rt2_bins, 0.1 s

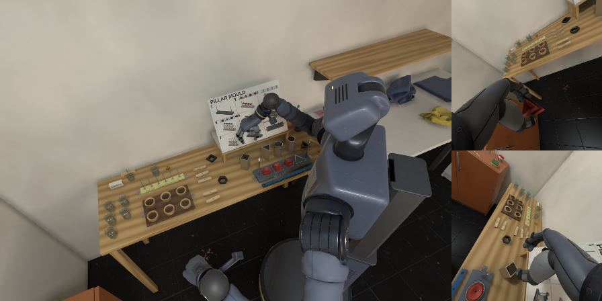R 430 -271 266, 0 0 -100, 87 50 0, 47, tips 15 16 124, 24 78 125, 7 78 125, -9 40 66, -21 39 60. L 386 349 217, 0 0 -100, -90 43 0, 36, tips 15 -22 124, 25 -74 126, 6 -72 125, -10 -43 56, -22 -41 51. Base. Camera 155 542 1097, 31 -62 -72, -93 -37 -8

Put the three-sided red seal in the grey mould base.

0 128 128 128 128 128 128 129 128 128 128 128 128 128 128 128 128 128 128 128 128 128 128 128 128 128 128 128 128 199 128 128 128 128 128 128 128 128 128 128 128 128 128 128 128 128 128 116
